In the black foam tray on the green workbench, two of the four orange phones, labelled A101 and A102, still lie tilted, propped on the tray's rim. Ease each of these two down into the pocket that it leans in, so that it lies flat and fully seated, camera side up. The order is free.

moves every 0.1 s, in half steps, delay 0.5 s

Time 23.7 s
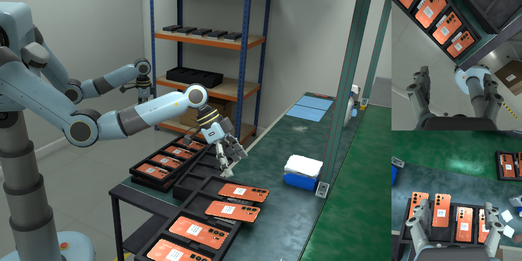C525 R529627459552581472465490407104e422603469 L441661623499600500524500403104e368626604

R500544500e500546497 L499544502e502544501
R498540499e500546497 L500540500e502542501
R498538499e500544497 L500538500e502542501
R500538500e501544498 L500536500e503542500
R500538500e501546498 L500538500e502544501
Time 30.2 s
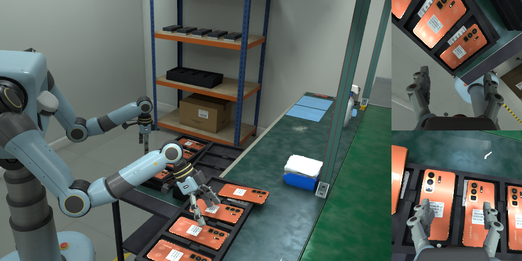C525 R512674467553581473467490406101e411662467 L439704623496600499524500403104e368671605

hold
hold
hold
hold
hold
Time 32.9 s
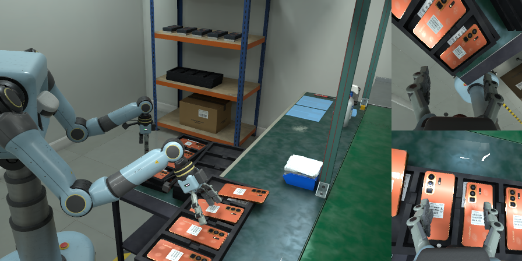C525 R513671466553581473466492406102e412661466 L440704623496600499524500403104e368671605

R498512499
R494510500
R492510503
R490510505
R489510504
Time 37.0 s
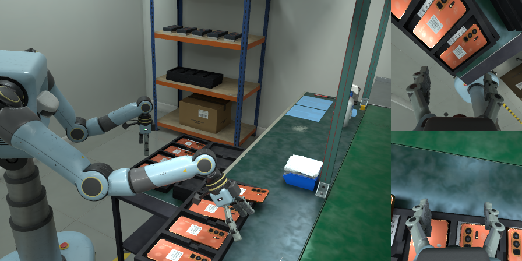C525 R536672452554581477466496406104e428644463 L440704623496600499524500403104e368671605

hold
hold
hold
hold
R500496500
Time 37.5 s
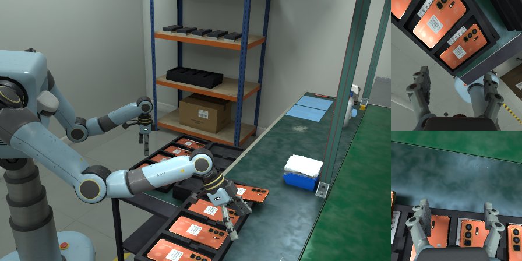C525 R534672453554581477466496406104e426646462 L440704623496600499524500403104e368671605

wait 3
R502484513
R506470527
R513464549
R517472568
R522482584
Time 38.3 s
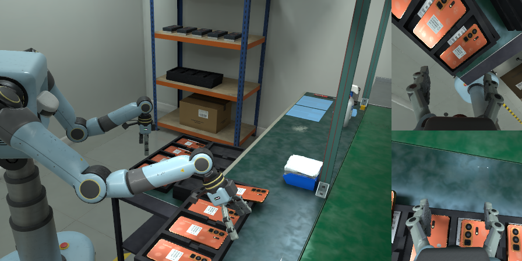C525 R535672453554581477466496406104e426646462 L440704623496600499524500403104e368671605

R524494588
R522502581
R516508570
R512510550
R508512534
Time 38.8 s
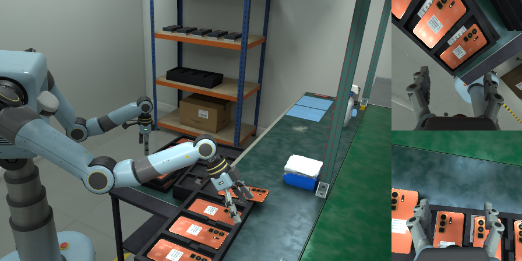C525 R538665465554581477466496406104e430643470 L440704623496600499524500403104e368671605

R504506517
hold
hold
hold
hold
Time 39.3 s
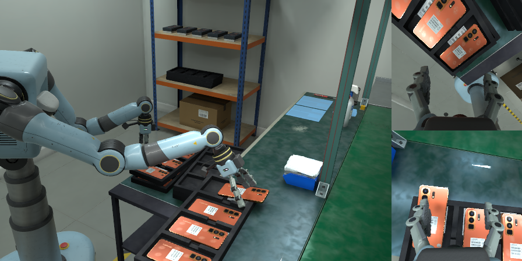C525 R543667483554581477465496406104e434636484 L440705623496600499524500403104e368671605

hold
R499514502500500497500
R497526500
R497528500
R497516500
R493516502
R488514505
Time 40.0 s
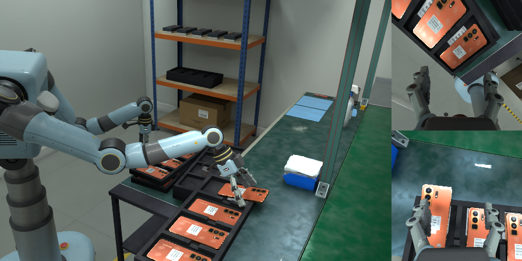C525 R543667484554581477466496406104e434635486 L440705623496600499524500403104e368671605

R479514508
R475512507
R475510507
R474510509
R472508507
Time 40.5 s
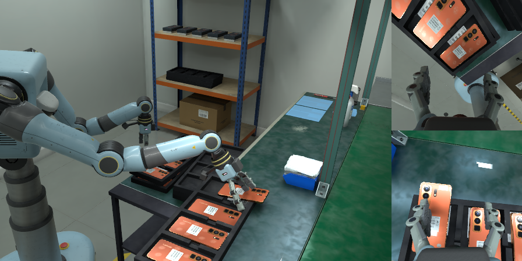C525 R543671484556580477465498406104e433638485 L439704623496600499524500403104e368671605

R472508507
R478508507
R481506507
R483506507
R486506507
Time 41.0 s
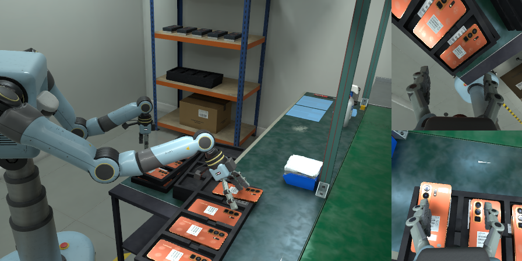C525 R537672487556580478465498406104e429645486 L439704623496600499524500403104e368671605

R486510507
R488512505
R492506503
R492508503
hold
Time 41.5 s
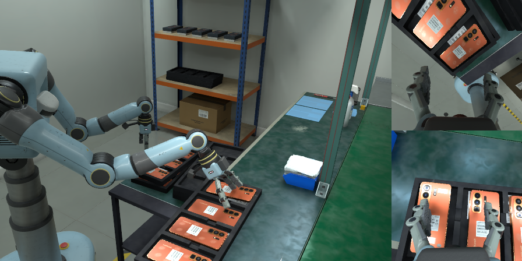C525 R532673489556580477465498406104e425649487 L439704623496600499524500403104e368671605

hold
hold
R494486500
R490464502
R482436508
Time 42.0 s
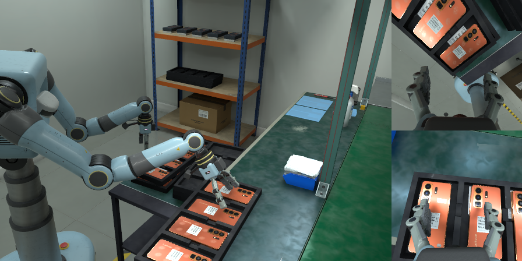C525 R530674490555580477465497406104e423651487 L439704623496600499524500403104e368671605

R470424513
R454424518
R445428523
R441440525
R443454525
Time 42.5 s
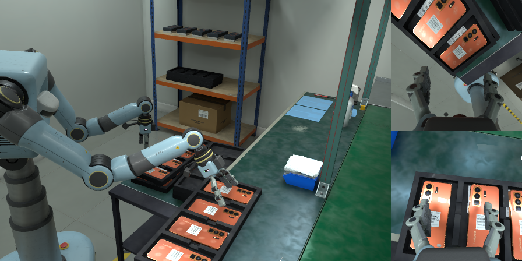C525 R528671490555580477466497406104e423651488 L440705623496600499524500403104e368671605

R454470518
R467480513
R481490507
hold
hold
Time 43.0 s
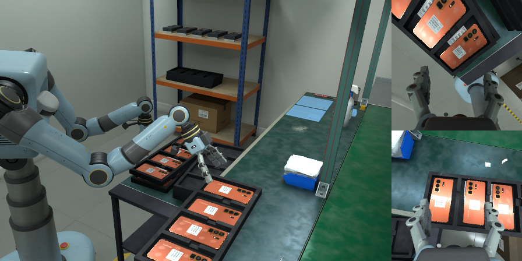C525 R516652496555580477466497406104e420653493 L440704623496600499524500403104e368671605

hold
hold
hold
R500500500
hold
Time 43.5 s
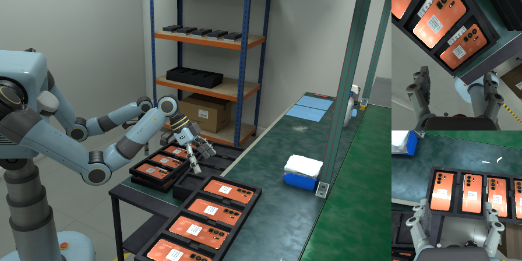C525 R508648499555580477466497406104e418654498 L440704623496600499524500403104e368671605

hold
hold
hold
hold
hold
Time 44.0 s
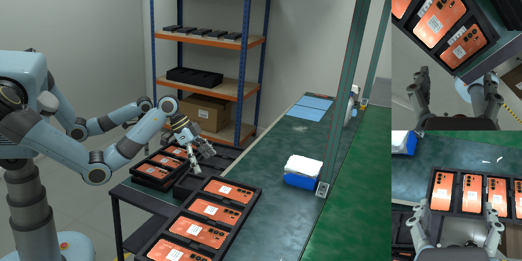C525 R508648499555580477466496406104e418654498 L440704623496600499524500403104e368671605

hold
hold
hold
hold
hold
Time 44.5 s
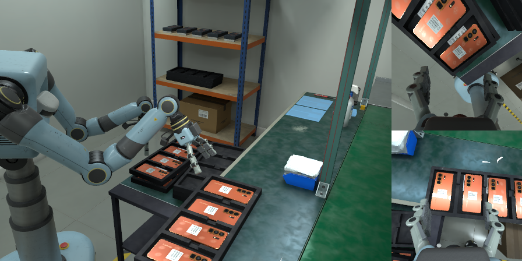C525 R508648499555580477466496406104e418654498 L440704623496600499524500403104e368671605

done
